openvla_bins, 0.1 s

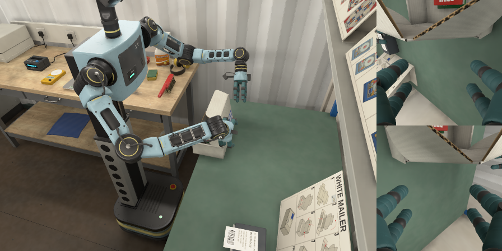R 181 34 1122, 38 12 92, 17 -98 6, 78, tips 19 -47 131, 19 47 131, -19 48 131, -19 -47 131. L 260 -134 1299, -3 100 0, 29 1 96, 79, tips 18 48 131, 19 -48 131, -19 -47 131, -19 47 131. Base. Camera 1846, -6 -74 -67

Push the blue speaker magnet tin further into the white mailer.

124 133 122 122 129 127 182 128 127 128 128 129 128 128 129 128 128 127 128 128 128 128 128 128 128 181 128 128 128 128 128 128 128 128 128 128 128 128 128 128 128
